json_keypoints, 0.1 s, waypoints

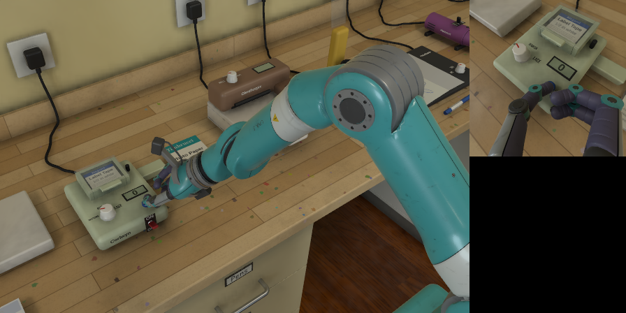R 574 205 61, 58 50 -65, 65 -76 0, 0, tips 0 0 122, 10 9 91, -10 9 91. Camera -12 435 702, 61 -44 -66, -58 -81 0
{"arm": {"points": [504.6, 145.0, 138.7, 567.2, 212.7, 61.2, 580.3, 197.6, 61.1], "thumb": [0.0, 0.1, 122.2], "index": [9.7, 9.4, 90.9], "middle": [-9.7, 9.4, 90.9]}}

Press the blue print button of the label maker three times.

{"arm": {"points": [505.1, 144.7, 125.5, 567.7, 212.9, 48.4, 580.9, 197.8, 48.4], "thumb": [0.0, -0.5, 121.7], "index": [9.7, 10.0, 90.9], "middle": [-9.7, 9.9, 91.0]}}
